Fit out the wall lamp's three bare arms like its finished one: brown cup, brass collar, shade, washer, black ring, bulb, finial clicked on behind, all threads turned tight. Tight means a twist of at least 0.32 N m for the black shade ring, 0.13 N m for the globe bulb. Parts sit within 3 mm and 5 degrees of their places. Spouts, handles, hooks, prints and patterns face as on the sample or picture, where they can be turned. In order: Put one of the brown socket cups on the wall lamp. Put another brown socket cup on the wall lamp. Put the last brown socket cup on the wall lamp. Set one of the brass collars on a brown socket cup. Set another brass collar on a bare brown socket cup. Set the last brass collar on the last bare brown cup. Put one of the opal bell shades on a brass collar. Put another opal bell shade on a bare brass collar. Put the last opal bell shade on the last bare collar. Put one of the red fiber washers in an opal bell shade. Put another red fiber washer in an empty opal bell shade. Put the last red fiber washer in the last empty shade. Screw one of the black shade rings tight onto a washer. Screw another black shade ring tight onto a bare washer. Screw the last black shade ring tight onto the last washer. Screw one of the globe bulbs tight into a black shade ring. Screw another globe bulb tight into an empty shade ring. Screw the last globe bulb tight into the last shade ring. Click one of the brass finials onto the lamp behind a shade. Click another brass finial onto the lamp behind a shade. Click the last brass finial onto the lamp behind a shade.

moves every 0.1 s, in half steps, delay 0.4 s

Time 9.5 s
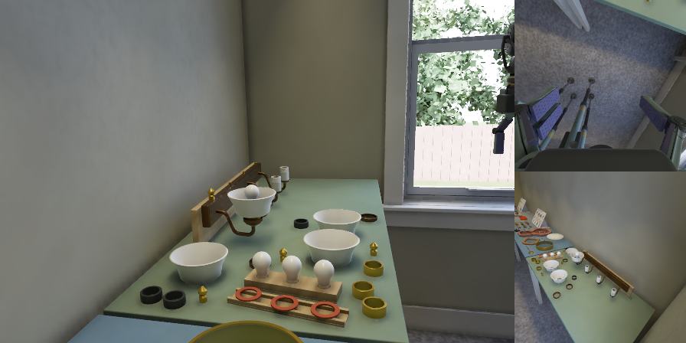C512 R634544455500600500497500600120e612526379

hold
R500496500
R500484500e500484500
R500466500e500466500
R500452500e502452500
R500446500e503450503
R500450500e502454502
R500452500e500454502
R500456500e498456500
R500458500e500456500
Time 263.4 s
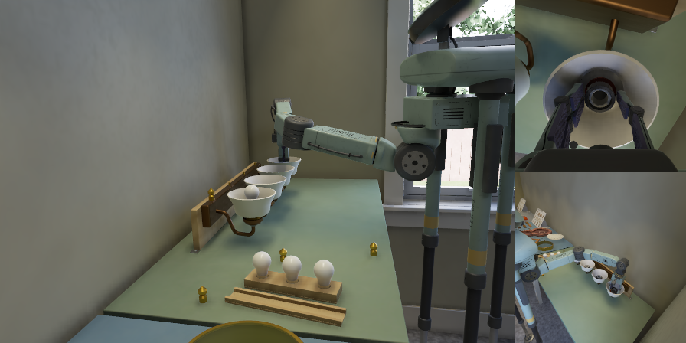C512 R524582656500600500497500600055e530538568

R500500500500382500500
R500500500500380500500
R500500500500384500500
R500500500500380500500
R500500500500384500500
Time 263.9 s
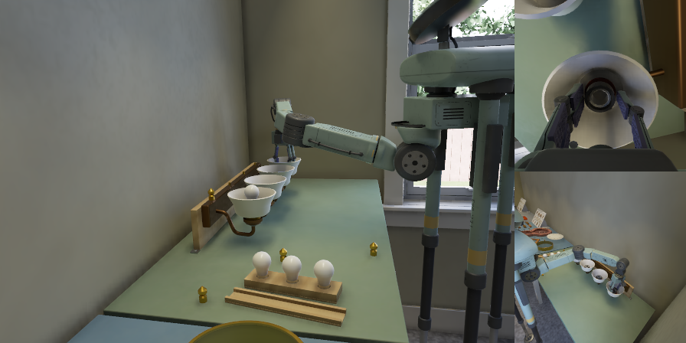C512 R524582656500600500412500547055e530535567

R500500500500382500500
R500500500500382502500
R500500500500382500500
R500500500500382500500
R500498500500382500500
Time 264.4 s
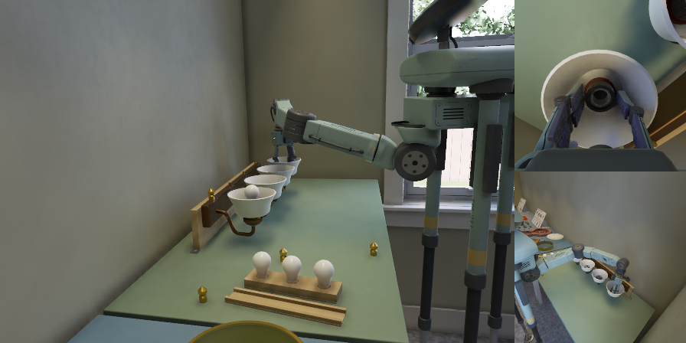C512 R524582656500600500415500447055e531532567

R500500500500382500500
R500500500500380500500
R500500500500380500500
R502500500500382500500
R500500500500384500500e504488499
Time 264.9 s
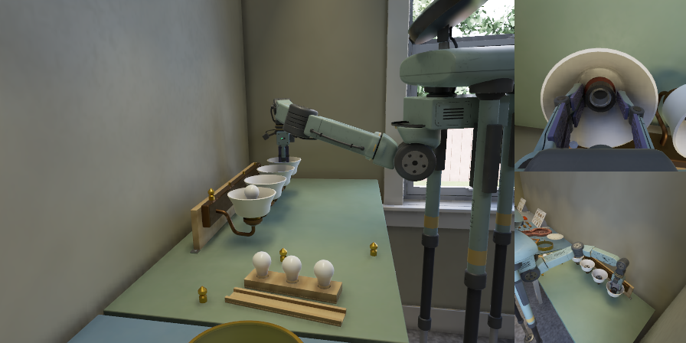C512 R524582656500600500503500400055e532528567

R500500500500388500500
R498500500500428500500
R500498500500472500500
hold
R500500500500500500485
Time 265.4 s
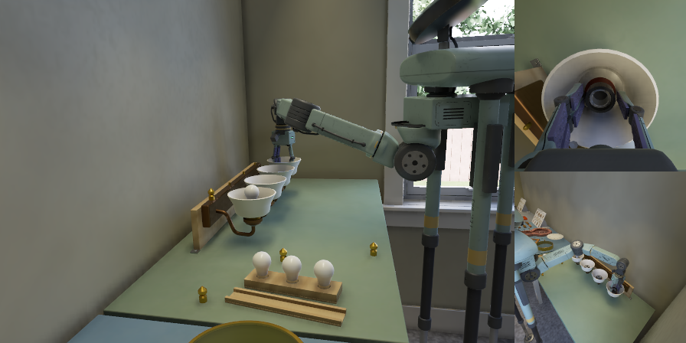C512 R524582656500600500588500452055e534524567

hold
hold
hold
hold
hold
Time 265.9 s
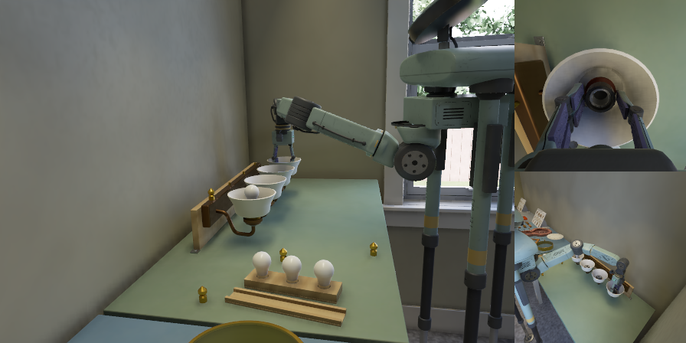C512 R524582656500600500596500473052e534523567

R500500500500508500500
R500500500500546500500
R500500500500588500500
R500502500500612500500
R498502500500618500500
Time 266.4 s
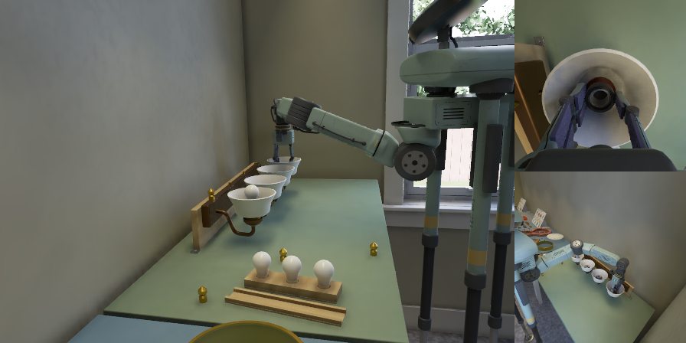C512 R524582656500600500596500472046e534523567

R498502500500620500500
R498502500500616500500
R498502500500616500500
R498502500500618500500
R498502502500618500500
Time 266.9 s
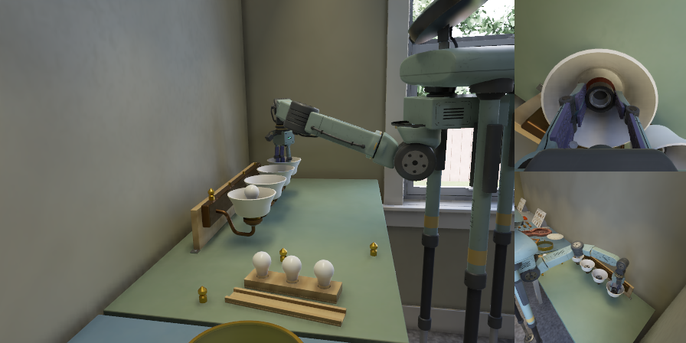C512 R524582656500600500544500410046e533526567

R498502502500620500500
R500502502500616500500
R500502502500618500500
R500502502500618500500
R500502502500618500500
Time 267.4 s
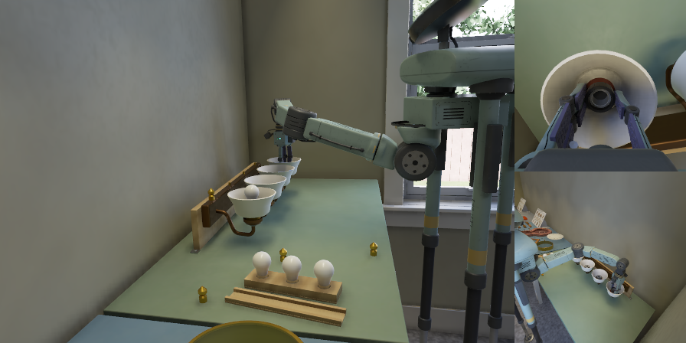C512 R524582656500600500445500416046e531530567

R500502502500620500500
R500502502500620500500
R500502502500620500500
R500502502500618500500
R500502502500620500500
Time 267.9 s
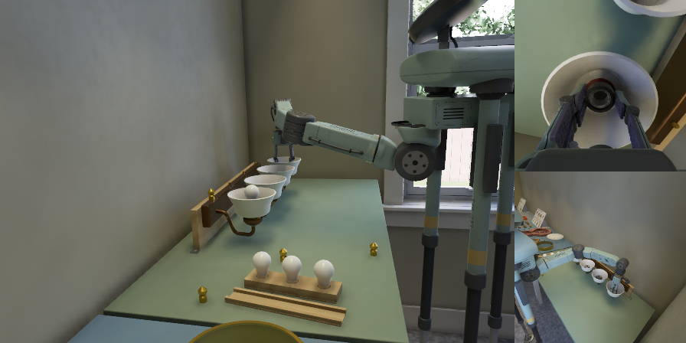C512 R524582656500600500400500505046e530534567

R500502502500620500500
R502502500500618500500
R502502500500618500500
R502502500500618500500
R500502500500616500500
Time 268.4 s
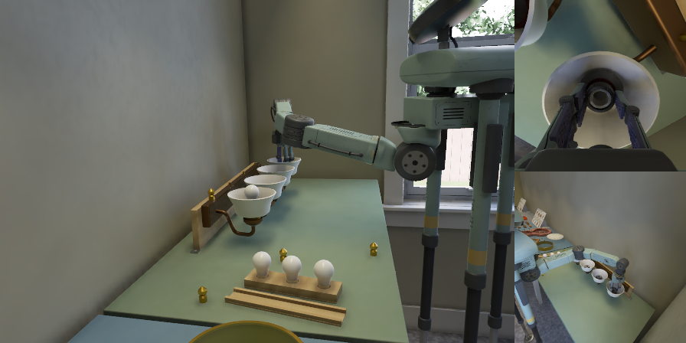C512 R524583656500600500455500589046e530536567

R500502500500620500500
R500502500500622500500
R500502500500620500500
R500502500500612500500
R500500500500570500500
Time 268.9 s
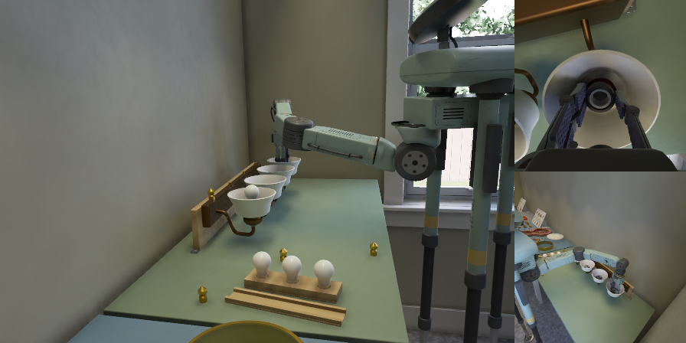C512 R524583656500600500554500584046e530538567

R500500500500528500500
hold
hold
R500500500500500500510
R500500500500500500509
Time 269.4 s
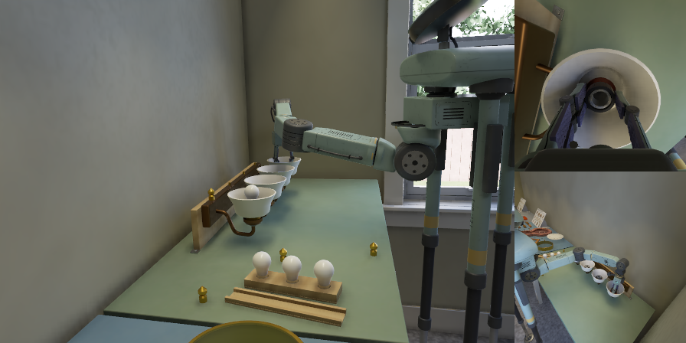C512 R524583656500600500599500516046e529540568

hold
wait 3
R498500500
hold
R500500500500492500500
R500500500500454500500
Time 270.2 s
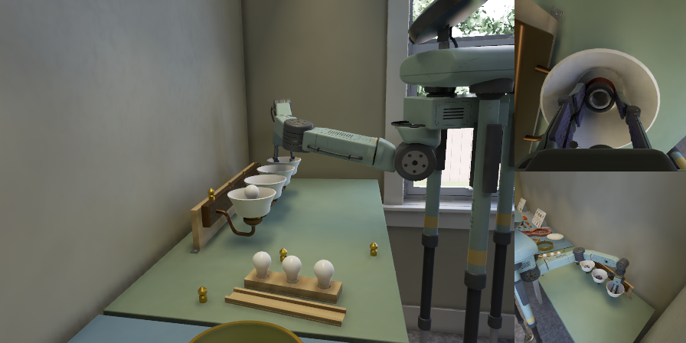C512 R524583656500600500599500515052e529540568

R500500500500412500500
R500500500500388500500e500500500
R500500500500380500500
R500500500500380500500
R500500500500380500500
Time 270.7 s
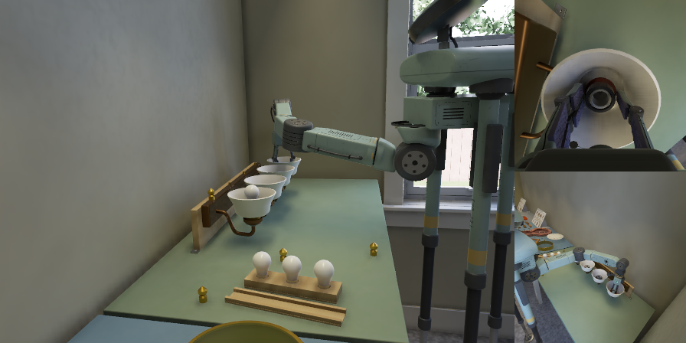C512 R524583656500600500596500527055e529540568

R500500500500380500500
R500500500500382500500
R500500500500380500500
R500500500500382500500
R500500500500384500500
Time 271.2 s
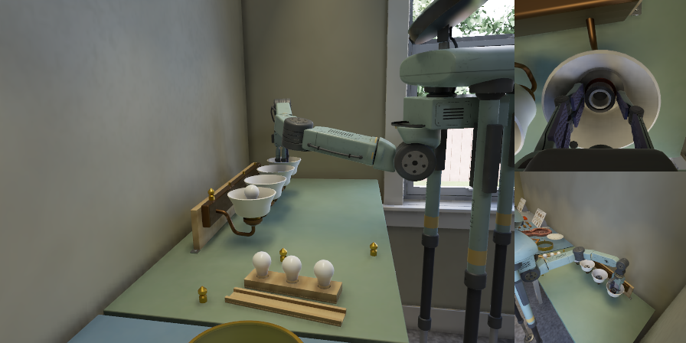C512 R524583656500600500527500596055e530538568

R500500500500380500500
R500500500500382500500
R500500500500382500500
R500500500500382500500
R500500500500380500500
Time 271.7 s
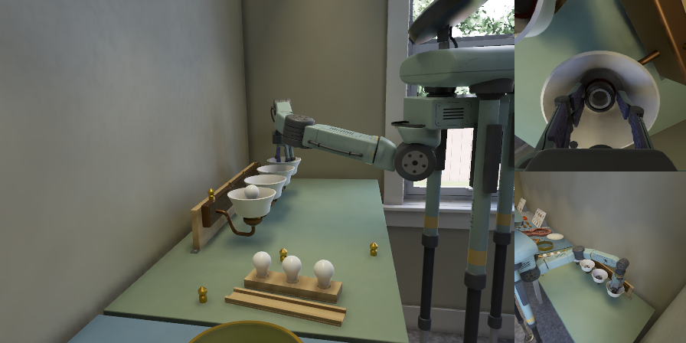C512 R524583656500600500430500572055e530536567

R500500500500382500500
R500500500500382500500
R500498500500382502500
R500500500500380500500e502492500
R500500500500380500500
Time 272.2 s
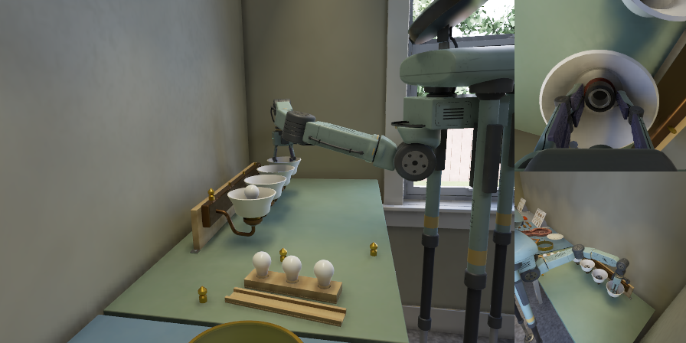C512 R524583656500600500403500476055e531533567

R500500500500382500500
R502498500500380502500
R502500500500382500500
R500500500500380500500
R498500500500380500500
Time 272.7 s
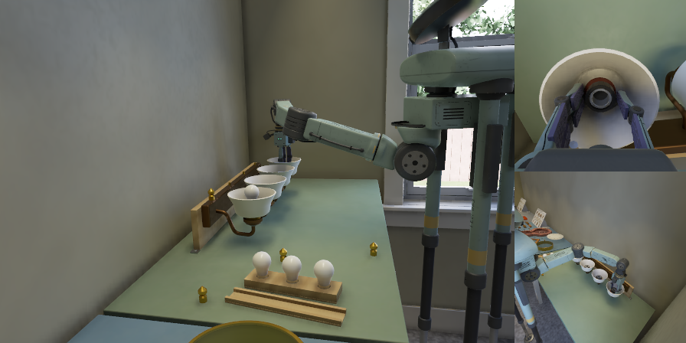C512 R524583656500600500472500404055e532530567

R500500500500382500500
R500500500500390500500
R500500500500428500500
R500500500500470500500
hold
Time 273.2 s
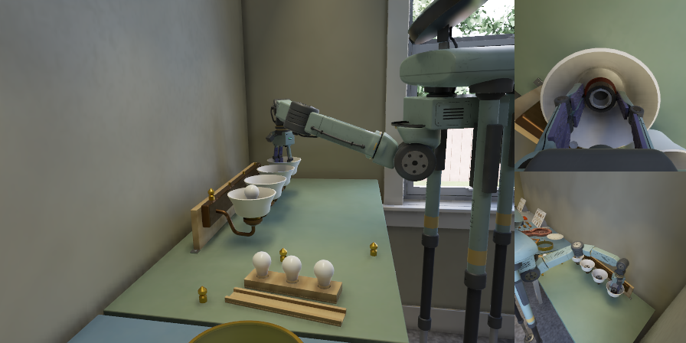C512 R524583656500600500569500428055e533526567

R500500500500500500486
hold
hold
hold
hold
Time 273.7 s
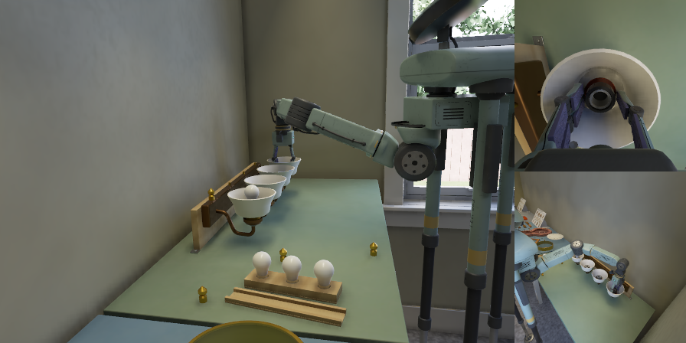C512 R524583656500600500596500473055e534523567

hold
R498500500500508500494
R498500500500546500500
R498500500500588500500
R498500500500612500500
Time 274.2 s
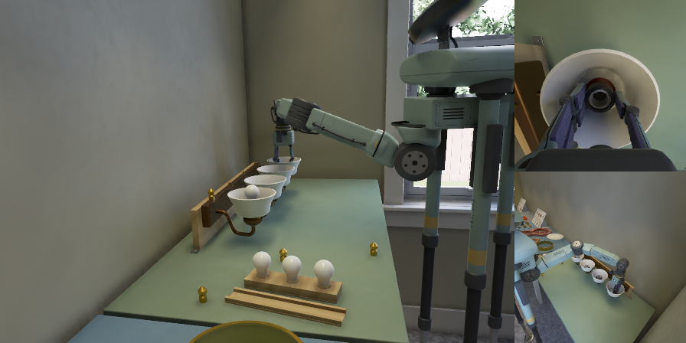C512 R524583656500600500596500472046e534524567

R498500500500618500500
R498500500500620500500
R498500500500620500500
R498500502500620500500
R498500502500620500500
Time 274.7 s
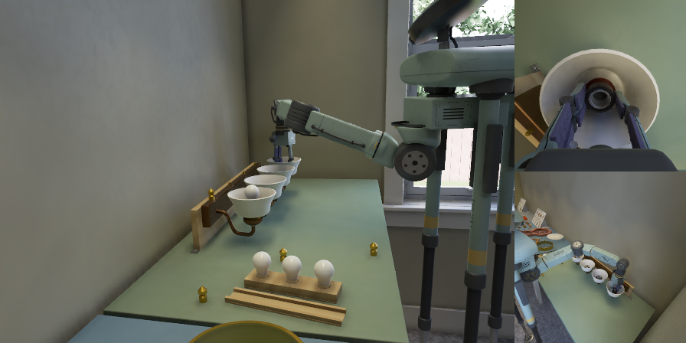C512 R524583656500600499571499429046e533526567

R498500502500618500500
R498500502500618500500
R498500502500618500500
R500500502500620500500
R500500502500620500500
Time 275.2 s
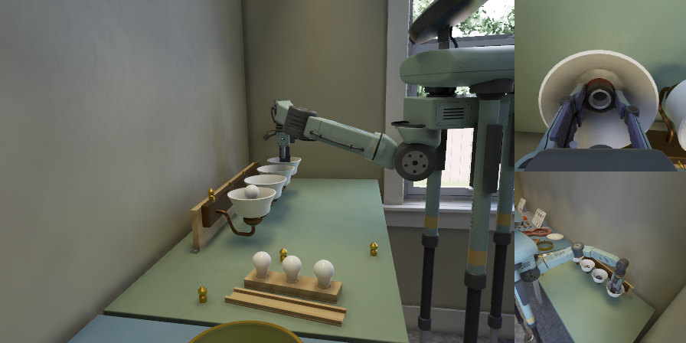C512 R524583656500600500473499404046e532530567

R500500502500620500500
R500500502500620500500
R500500502500622500500
R502500502500618500500
R502500502498620500500
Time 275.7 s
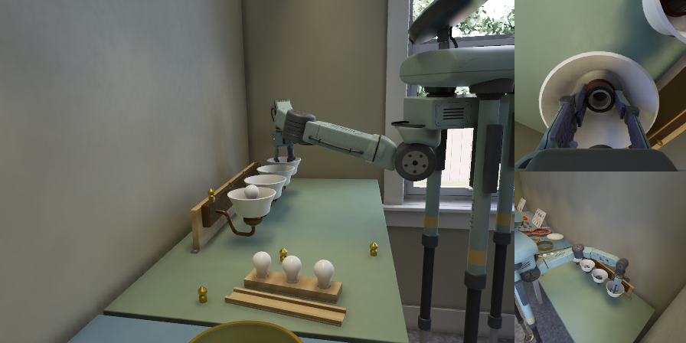C512 R524583656500600500403500474046e530533567

R502500502498620500500
R502500502500622500500
R502500500498618498500
R502500500498618500500
R502500500498620500500
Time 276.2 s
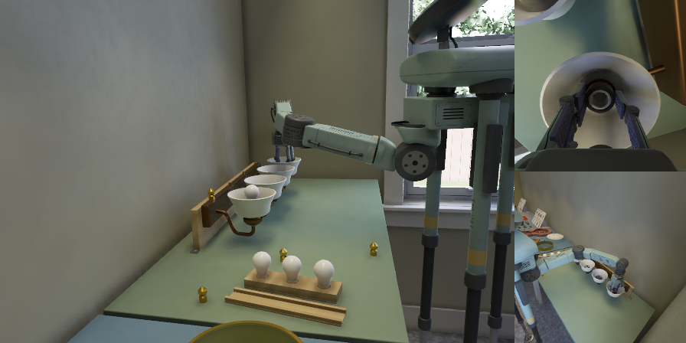C512 R524583656500600500429500570046e530536567

R502500500498618500500
R500500500498618500500
R500500500498618500500
R500500500498618500500
R500500498498612500500
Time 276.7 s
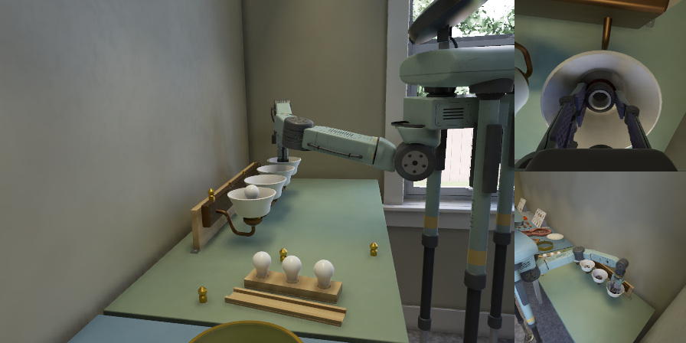C512 R524583656500600500526500597046e529538567

R500500498500572500500
R500500498500530502500
hold
hold
R500500500500498500510
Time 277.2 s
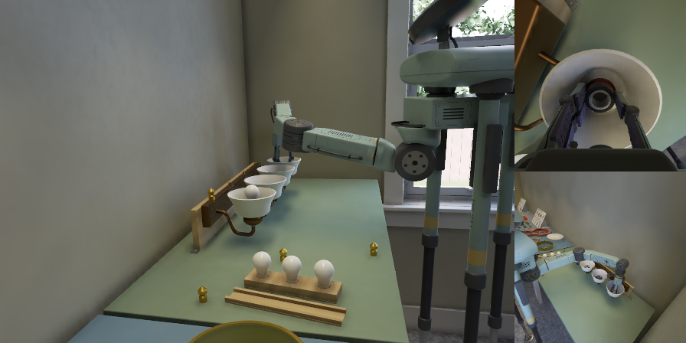C512 R524584656500600500596500528046e529540568

R498500500500498500509
hold
hold
R500500500500492502500
R500500500500454502500
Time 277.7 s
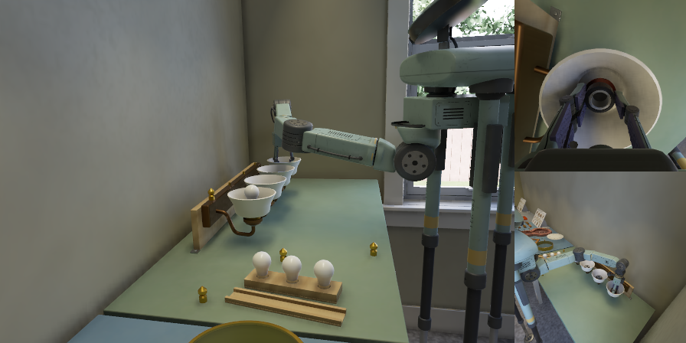C512 R524584656500600500599500515046e529540568

R502500500500410500500
R500500500500388500500e500500498
R500500500500382500500
R500500500500382500500
R500500500500382500500
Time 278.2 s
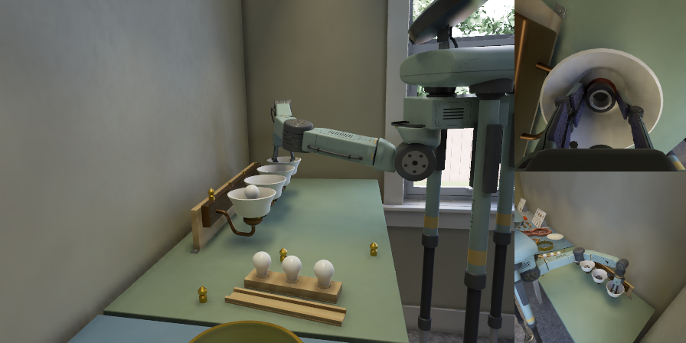C512 R524584656499600500596501527055e529540568

R500500500500380500500
R500500500500380500500
R500500500500380500500
R500498500502382500500
R500500500502384500500
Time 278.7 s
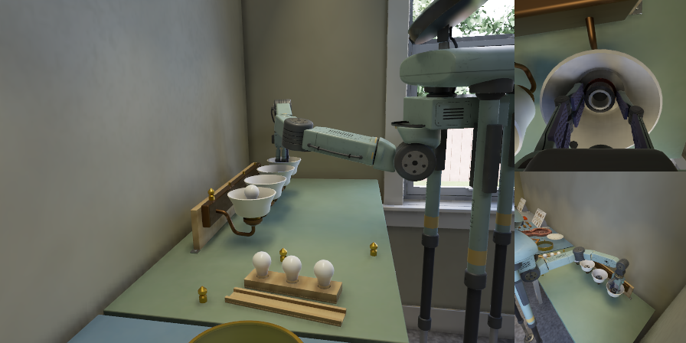C512 R524584656499600500528500596055e530539568

R500500498500380500500
R500500500500382500500
R500500500500382500500
R500500500500380500500
R500500500500382500500e500496498
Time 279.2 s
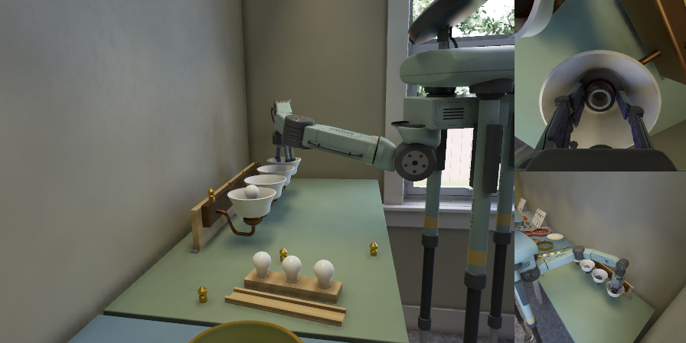C512 R524583656500600500430500572055e530536567

R500500500500382500500
R500500500500380500500
R500500500500382500500
R500500500500380500500
R500500500500382500500
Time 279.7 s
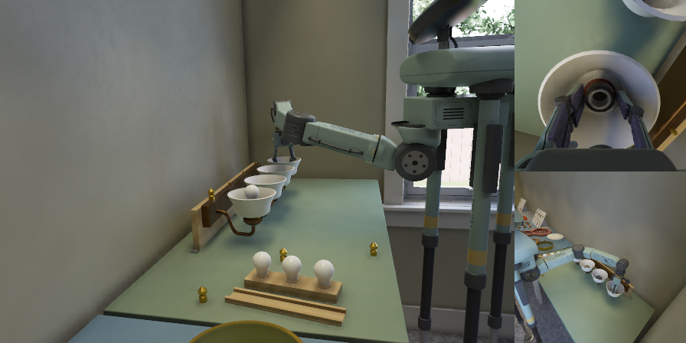C512 R524583656500600500403500477055e530534567

R500500500500384500500
R500500500500380500500
R500498500500388500500
R500498500500428500500
R500500500500472500500
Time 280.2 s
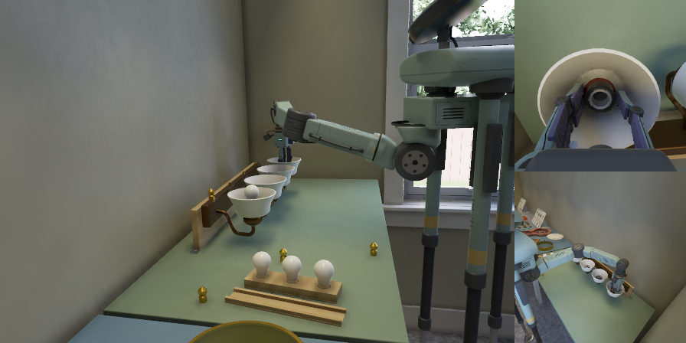C512 R524584656500600500471500404055e531531567

hold
R500500500500500500484
hold
hold
hold
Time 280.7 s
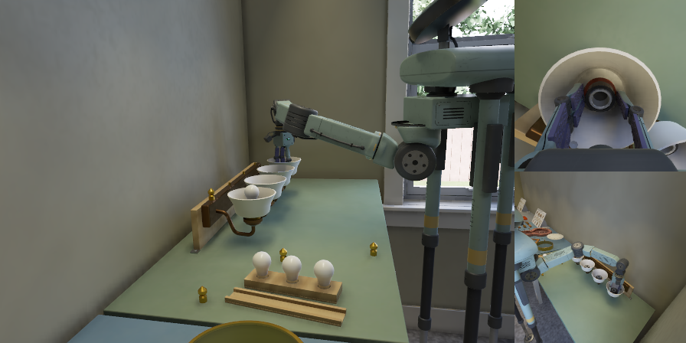C512 R524583656500600500544500410055e532528566

hold
hold
R500500500500506500492
R500500500500542500500
R500500500500580500500
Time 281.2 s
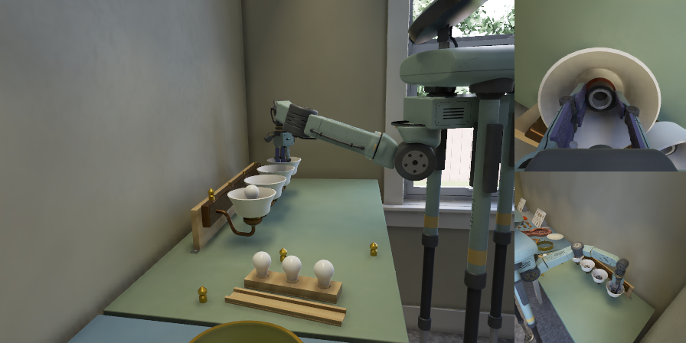C512 R524584656500600500544500410046e532528566

R500500500500602500500
R500500500500604500500
R500500500500604500500
R500500500500606500500
R500500500500608500500
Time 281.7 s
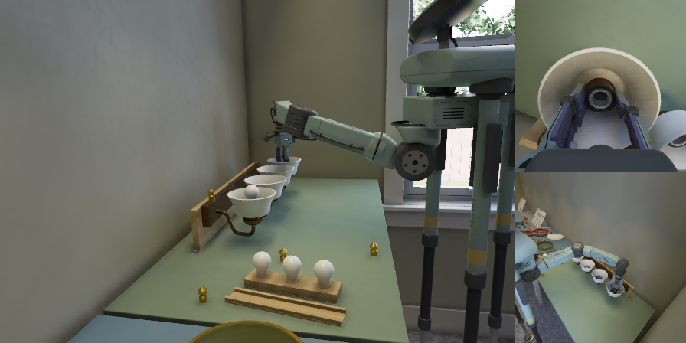C512 R524584656500600500517500401045e532529566

R500502500500604500500
R500502500500604500500
R500502500500606500500
R500502500500606500500
R500502500500608500500
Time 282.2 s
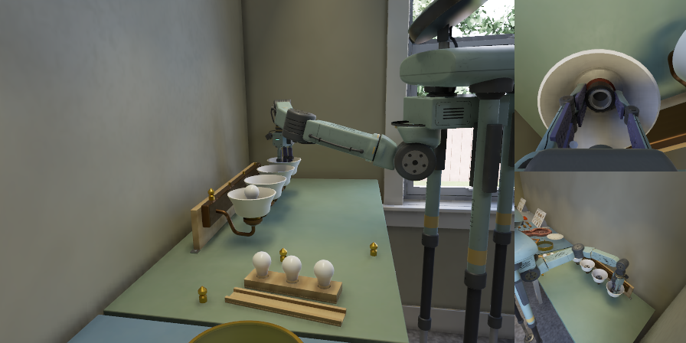C512 R524584656500600500431500427045e531532567

R500502502500614500500
R500502502500614500500
R500502498500616500500
R498502498500614500500
R498502500498618500500
